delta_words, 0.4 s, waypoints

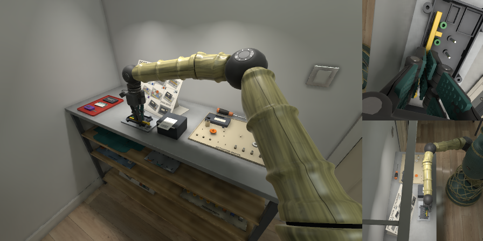R -228 435 687, -2 100 0, 48 1 88, 4. Base. Camera 490, 0 55 83, 100 0 0

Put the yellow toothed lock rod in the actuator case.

R left 1 down 3 near 1 close 4 B500500500
